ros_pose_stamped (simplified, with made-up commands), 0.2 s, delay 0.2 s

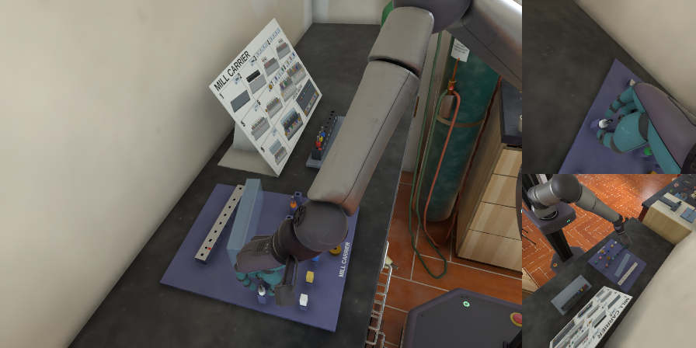R 555 307 55, 0 0 -100, 100 9 0, 12, tips 15 28 124, 15 66 126, 7 43 74, -10 40 66, -21 39 59. Base. Camera 339 593 673, 38 -63 -68, -90 -41 -13
pose: {position: {x: 0.5555, y: 0.3069, z: 0.0550}, orientation: {x: 0.675, y: 0.738, z: 0.000, w: 0.001}}
gripper: {position: 0.0120}
thumb: {thumb_x: 0.0152, thumb_y: 0.0277, thumb_z: 0.1244}
index: {index_x: 0.0149, index_y: 0.0663, index_z: 0.1255}
middle: {middle_x: 0.0067, middle_y: 0.0430, middle_z: 0.0738}
ring: {ring_x: -0.0100, ring_y: 0.0401, ring_z: 0.0662}
little: {little_x: -0.0215, little_y: 0.0387, little_z: 0.0593}
base: {forward: 0.0000, left: 0.0000, turn_left: 0.000}

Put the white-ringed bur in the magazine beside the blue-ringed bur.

pose: {position: {x: 0.5557, y: 0.3067, z: 0.0514}, orientation: {x: 0.675, y: 0.738, z: 0.000, w: 0.002}}
gripper: {position: 0.0063}
thumb: {thumb_x: 0.0152, thumb_y: 0.0327, thumb_z: 0.1244}
index: {index_x: 0.0159, index_y: 0.0603, index_z: 0.1255}
middle: {middle_x: 0.0066, middle_y: 0.0432, middle_z: 0.0737}
ring: {ring_x: -0.0100, ring_y: 0.0401, ring_z: 0.0659}
little: {little_x: -0.0212, little_y: 0.0386, little_z: 0.0592}
base: {forward: -0.0002, left: -0.0001, turn_left: 0.000}
